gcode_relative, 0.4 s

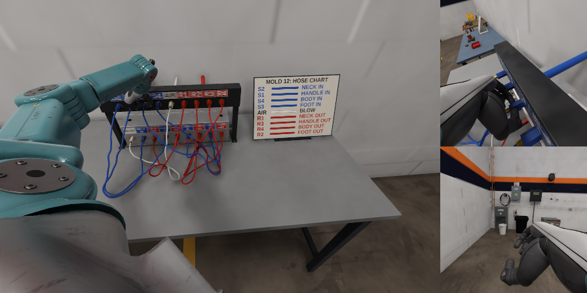R 394 -476 1066, 68 21 -70, 52 -81 26, 16, tips 17 25 106, 17 69 108, 6 43 74. L 403 747 1048, 43 15 -89, 69 -68 22, 3, tips 15 -34 106, 18 -60 110, 6 -46 62. Base. Head 42 42. Camera 104 55 1450, 55 50 -67, 67 -74 0

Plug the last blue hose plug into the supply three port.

T1 G91 G1 X0.0 Y0.0 Z0.0 A0.0 B0.0 C0.0 S16.2
T2 G91 G1 X-6.5 Y-3.5 Z-1.9 A-0.3 B0.7 C0.3 S3.9
T2 M100 (thumb) -6.1 24.7 16.7
T2 M100 (index) -6.0 -26.4 19.5
M100 (base) 0.2 0.3 0.0
